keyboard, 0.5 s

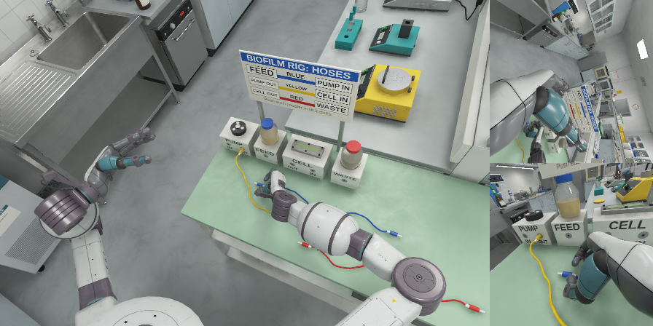R -127 1131 598, -57 76 30, 47 0 88, 12, tips 24 35 133, 26 81 135, 9 54 93. L -378 595 460, 94 -1 34, 31 -36 -88, 119, tips 21 13 152, 30 -130 154, 6 -130 154. Base. Camera 1153, -15 83 53, 98 18 0

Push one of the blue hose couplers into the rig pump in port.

R> a5 f22 w4
